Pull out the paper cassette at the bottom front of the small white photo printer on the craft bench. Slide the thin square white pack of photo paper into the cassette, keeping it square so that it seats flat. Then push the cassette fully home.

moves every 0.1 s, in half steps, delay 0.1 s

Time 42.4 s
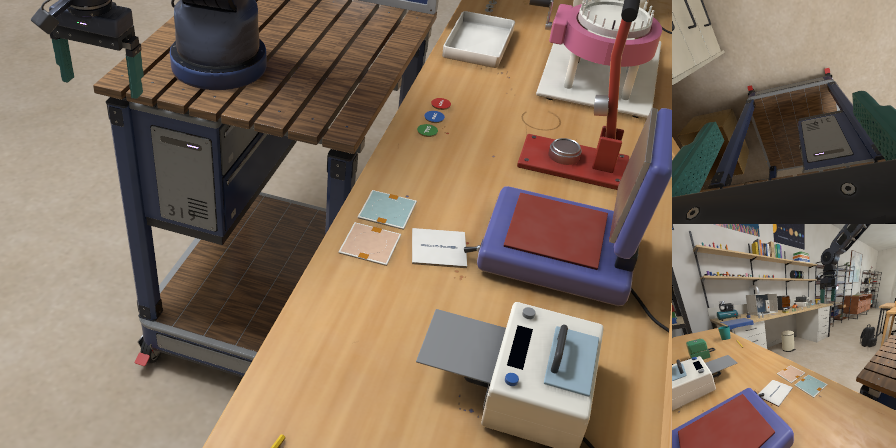C540 R415675538500600500406500533110e441541635

hold
R509502495498498502500
R523504489495492507500
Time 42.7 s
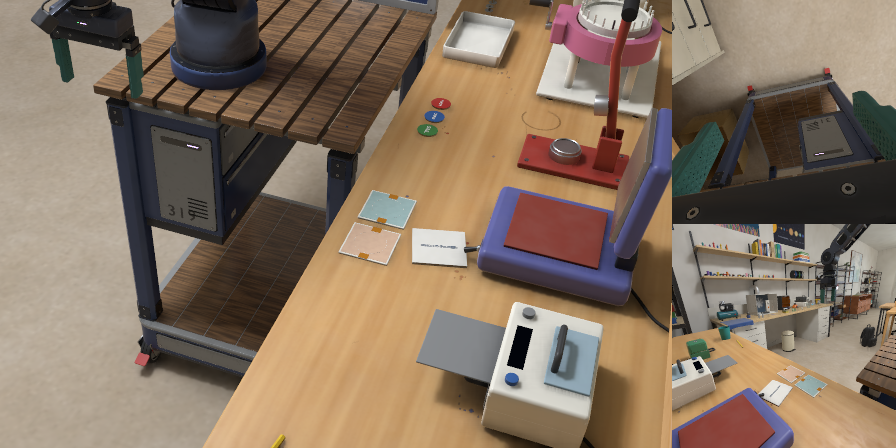C540 R415675538500600500406500533110e441541635

R546508478492484513500
R567512469487476522500
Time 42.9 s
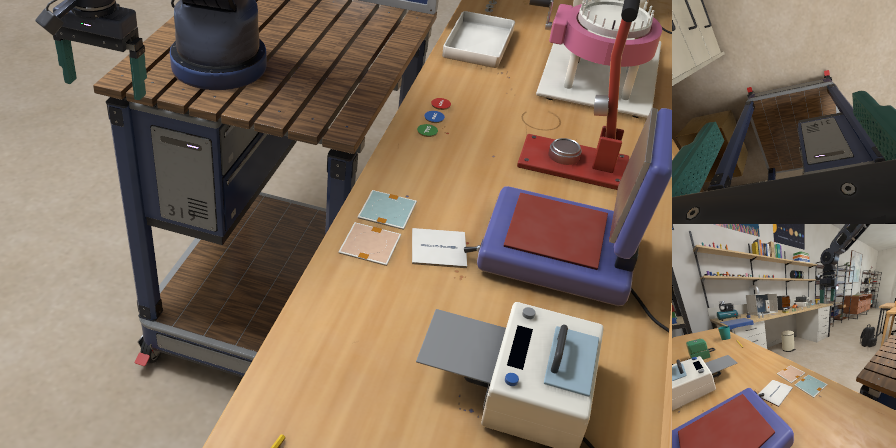C540 R417675537498600499405499532110e441541635

R586516461485470526500
R597518456481466529500
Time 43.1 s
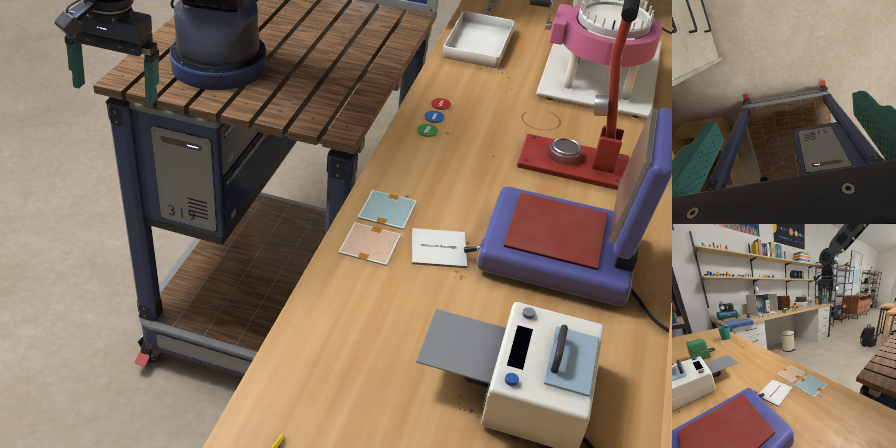C540 R422676534493600495403494525110e442541635

R601520451482464531500
R605520451480464531500
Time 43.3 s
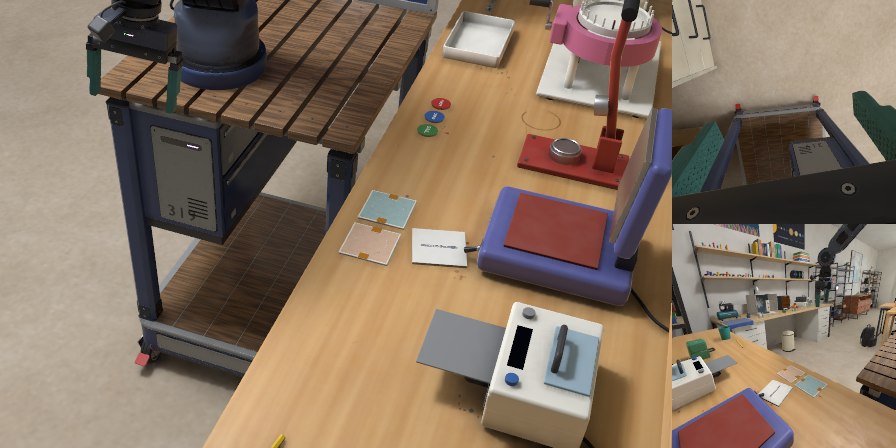C540 R430678531486598489402487517110e443541635

R607522450480464531500
R609520450480464531500
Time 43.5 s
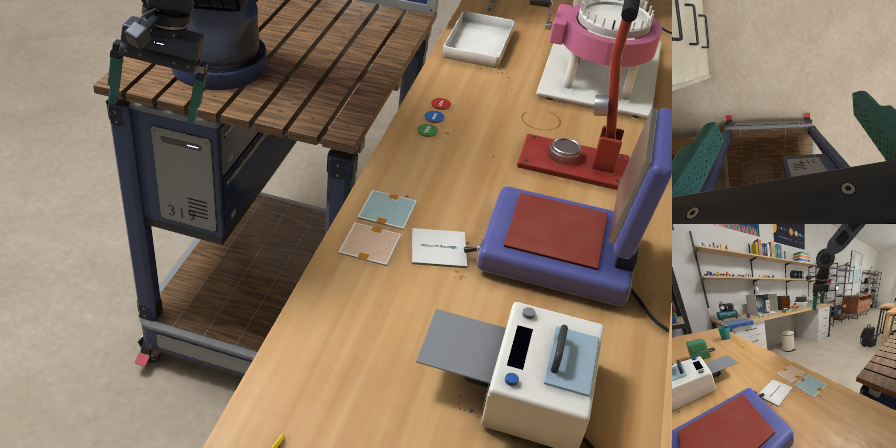C540 R438680527478596483402480508110e445541633

R610520448480462531500
R610522448480462531500
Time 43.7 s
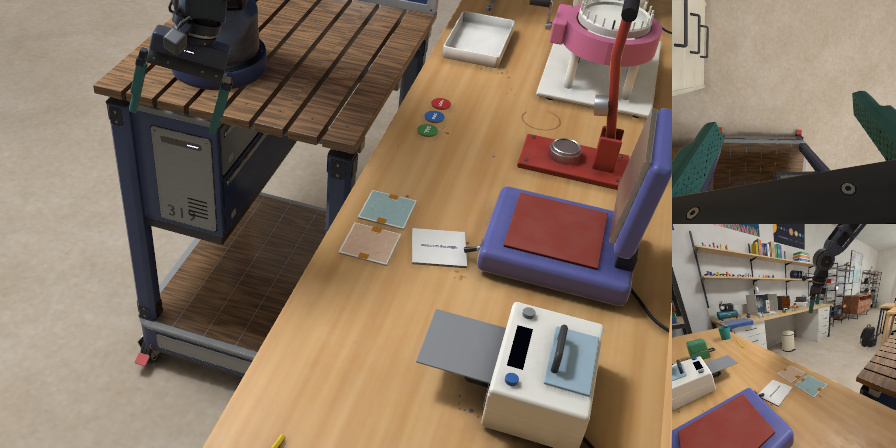C540 R446681524472593475404472500110e446541630

R612522448479462529500
R614524447479464529500
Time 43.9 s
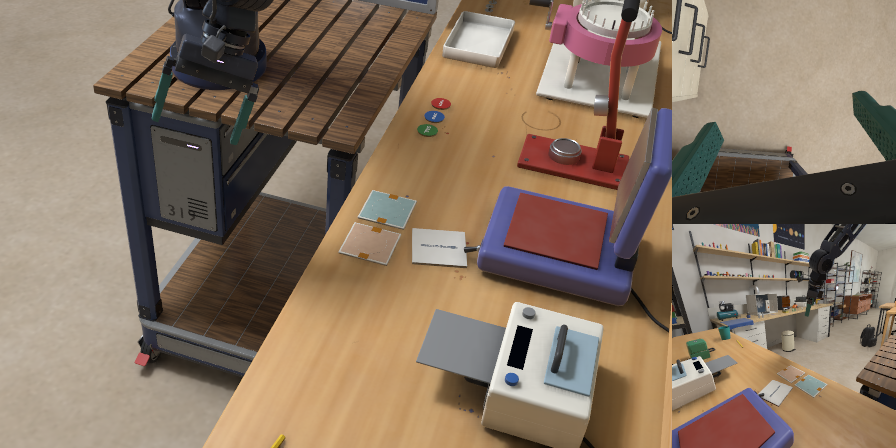C540 R452682521469590469406466494110e449542626

R616524447480464531500
R618524445480464531500
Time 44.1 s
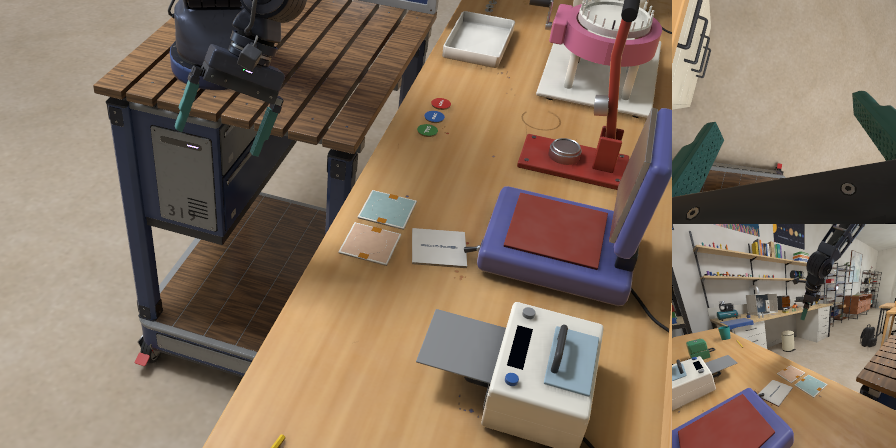C540 R463685516465584460411456486110e451543621

R620526445480464531500
R622526444480462531500
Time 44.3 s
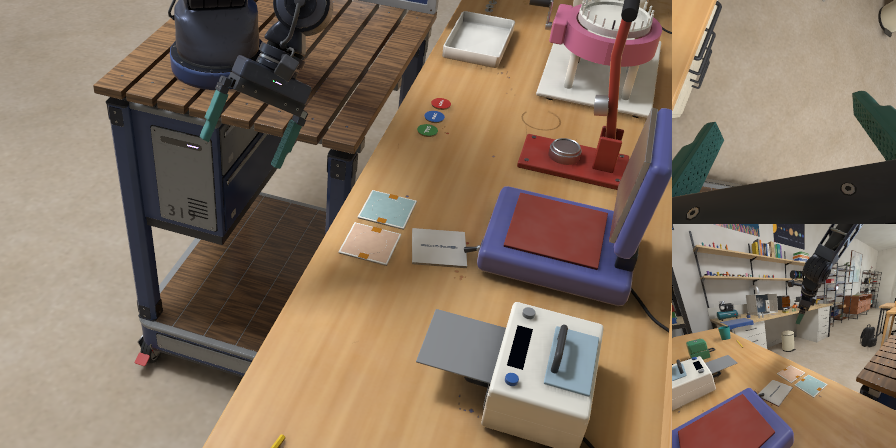C540 R473687511462579452417448480110e456545615

R626528444480462531500
R630528443480462531500
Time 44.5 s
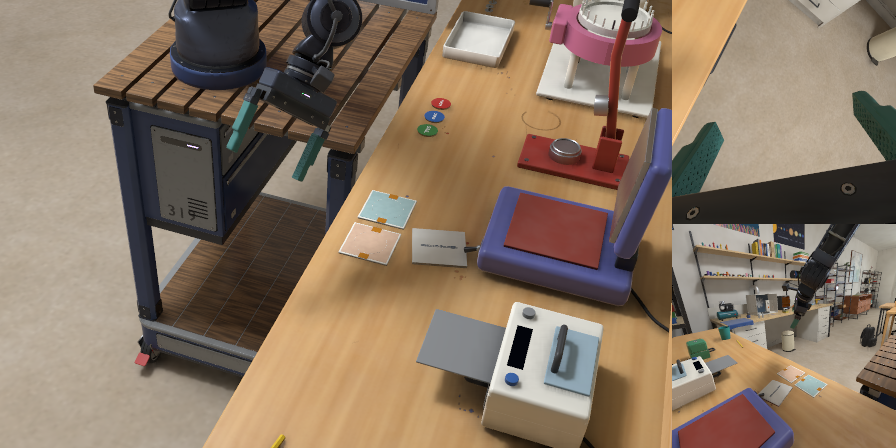C540 R480688508461574446422442476110e460548608

R632530445480464531500
R634530443480464531500
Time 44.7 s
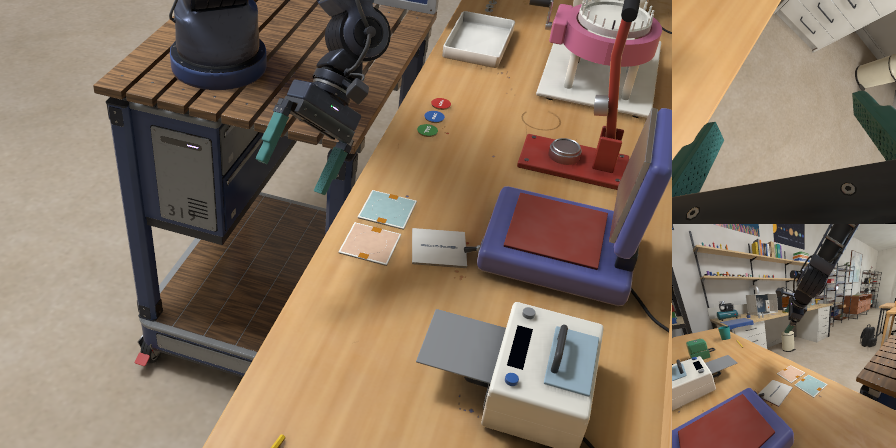C540 R492691503461566436432432471110e466551601

R636532445479464529500
R638534442481464529500
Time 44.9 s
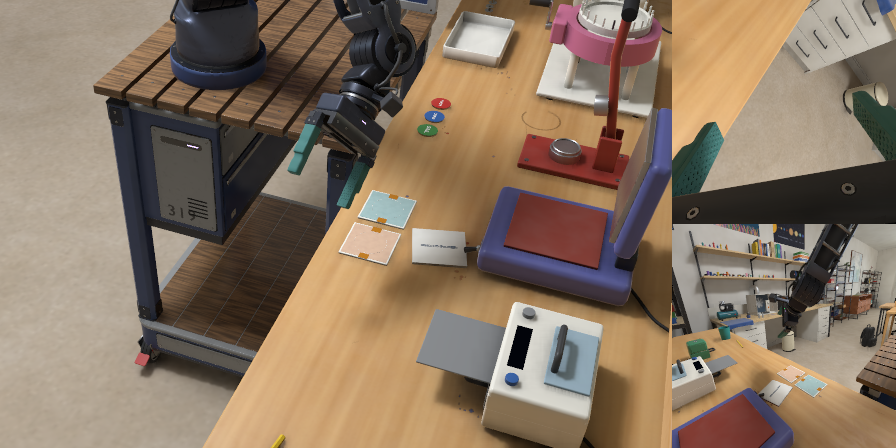C540 R500693500462561431439427469110e473555595

R638534444481466529500
R636536445481466529500
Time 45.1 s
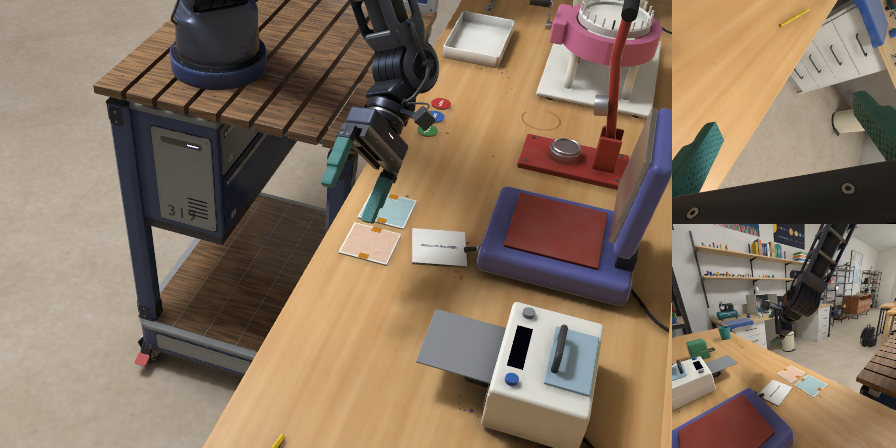C540 R513696494465553423450420467110e479560589

R630534447481468527500
R625534450483470524500
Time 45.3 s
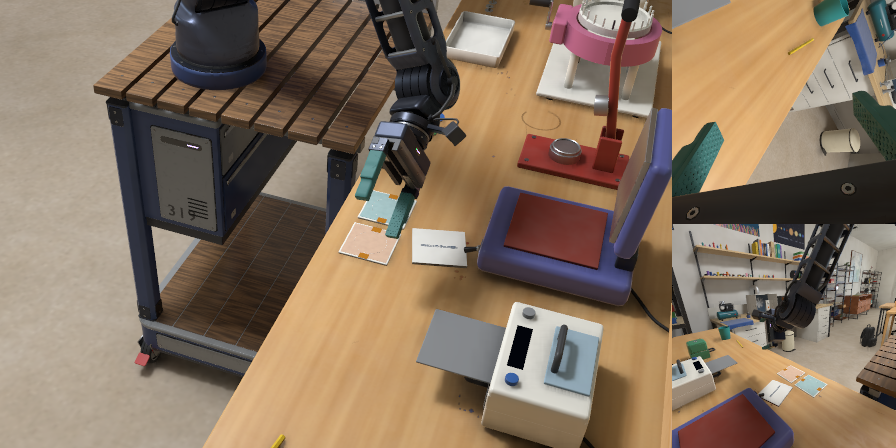C540 R521698491467548419457416467110e487566584

R617534453485472524500
R613534456485472524500
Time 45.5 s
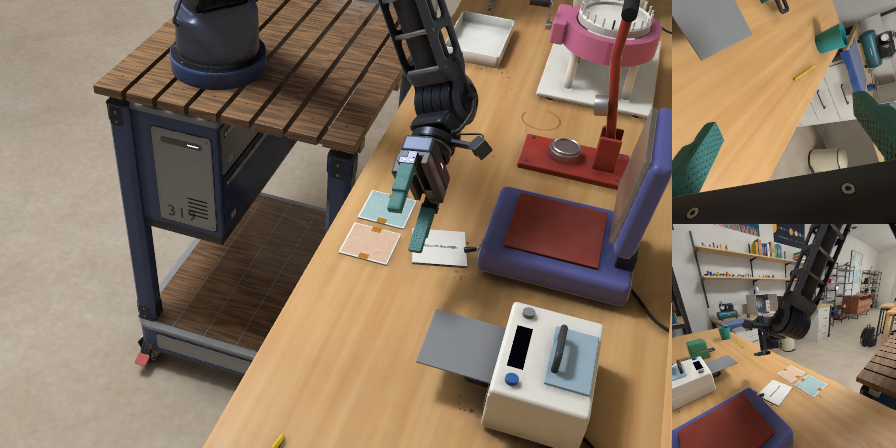C540 R534701486472541413468411469110e493571579

R611534456485472524500
R610536458485472522500
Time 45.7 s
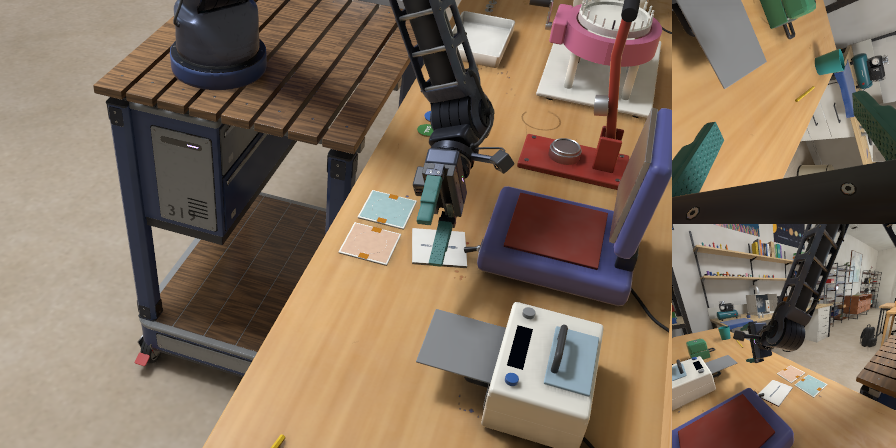C540 R543704483476536410476408470110e499577576

R598532463486476520500
R579528470490480515500
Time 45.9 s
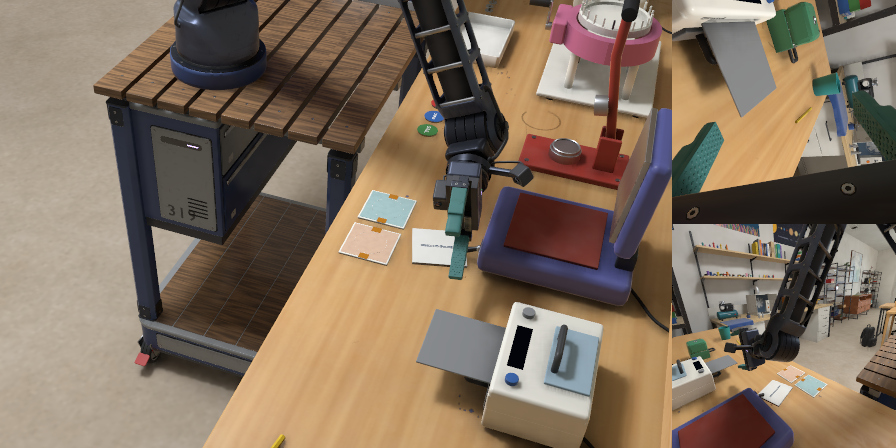C540 R551707480481531407484405472110e505582573

R554518479493486511500
hold
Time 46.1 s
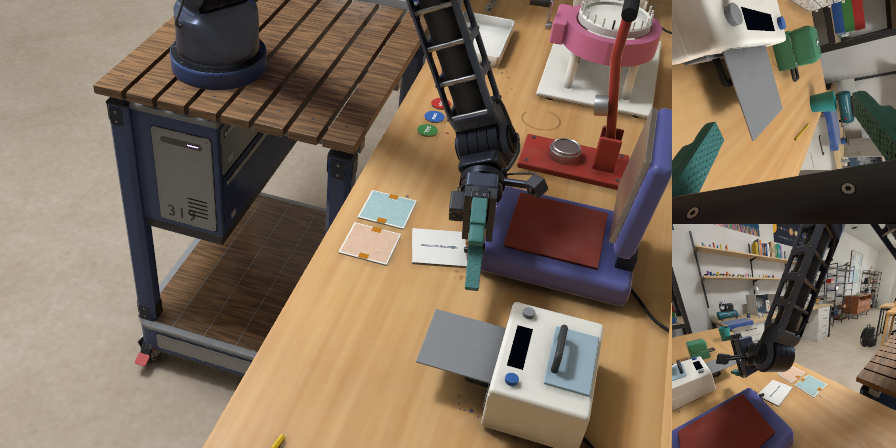C540 R558709477484527405489404474110e510587572

hold
hold
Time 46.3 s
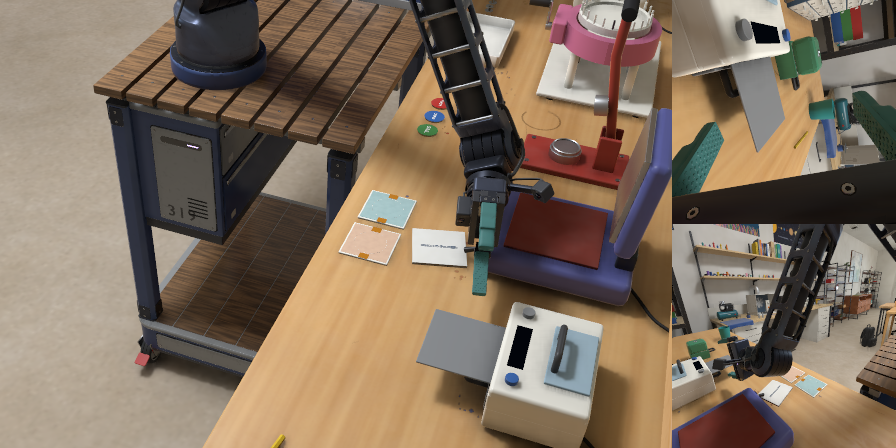C540 R560710477486526404491404475110e512589571

hold
R501500496
R504502481498502502500
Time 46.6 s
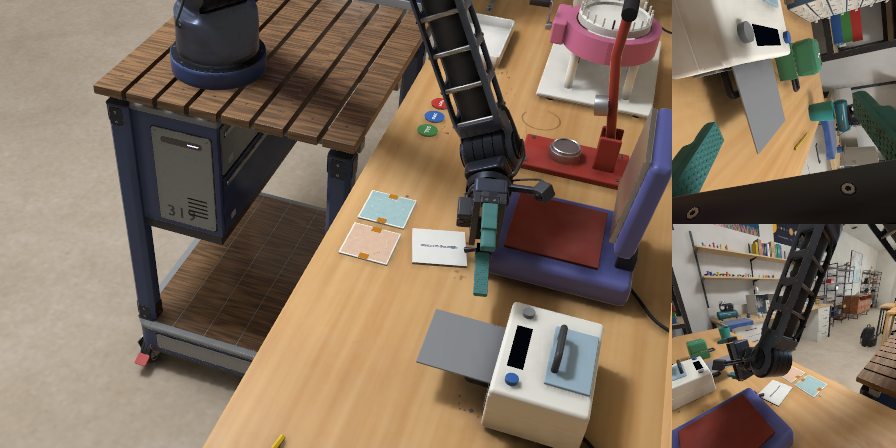C540 R560710477486526404491404475110e512589571

R508504465498506502500
R509508446498510502500
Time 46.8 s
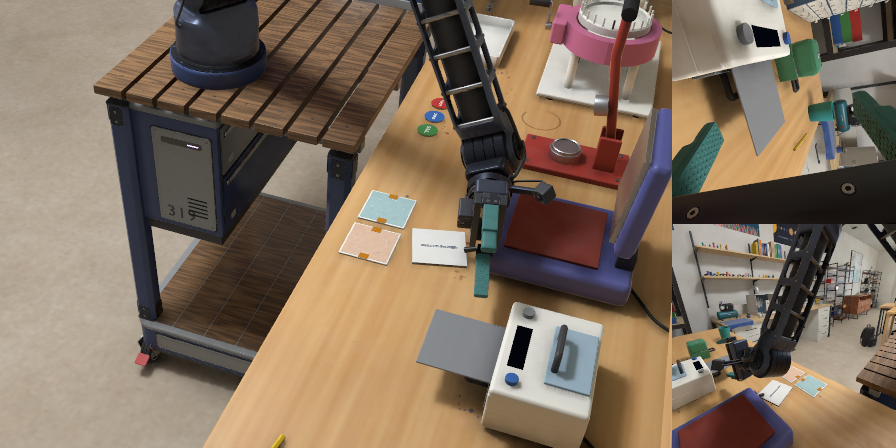C540 R560710475486525404492403476110e512590571

R510510434498510502500
R505510431498508502500
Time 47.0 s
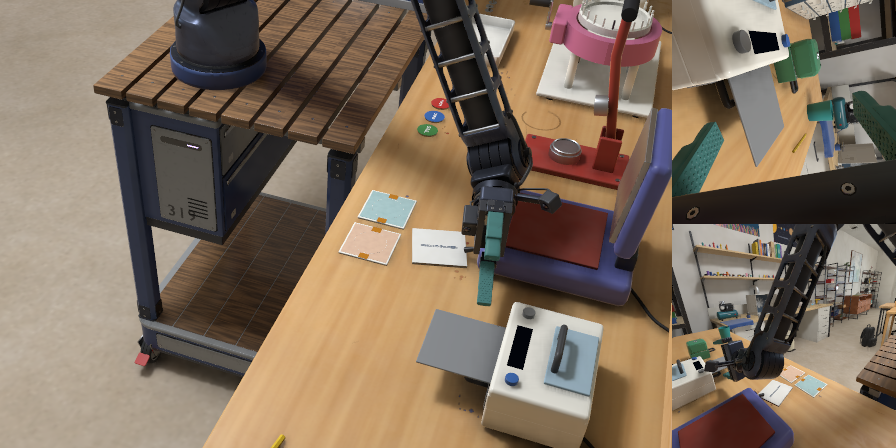C540 R561711472484525405492403476110e513592569

R502512433498506502500
R496510440
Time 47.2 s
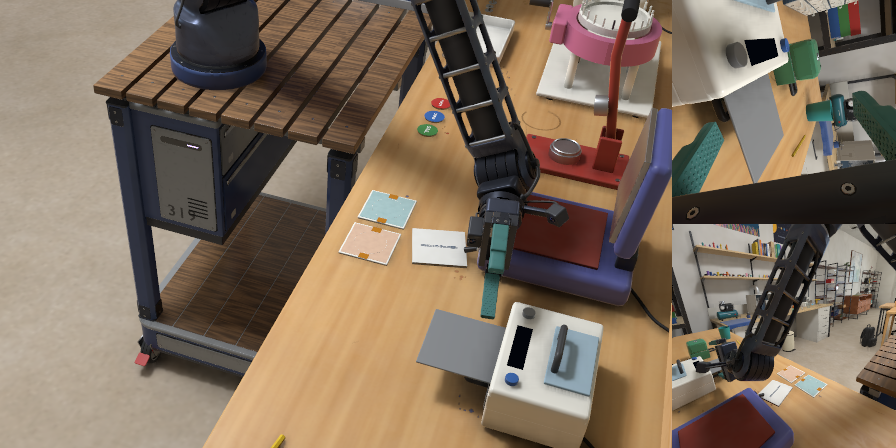C540 R562712466481524405492403477110e514595567

R493512446
R490510451
